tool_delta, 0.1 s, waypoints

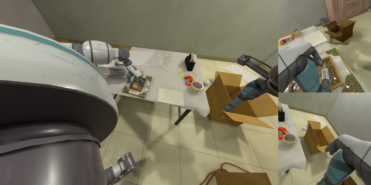R 419 328 209, 0 100 0, 88 0 47, 119, tips 21 -14 152, 30 130 154, 6 130 155. L -35 579 524, -8 96 -26, -94 1 33, 26, tips 24 -26 133, 25 -90 135, 8 -54 93. Camera 610, 0 79 61, 100 0 0

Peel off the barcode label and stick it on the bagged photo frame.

R500500500 L500500500500500499490t500492500i501509500m500500500
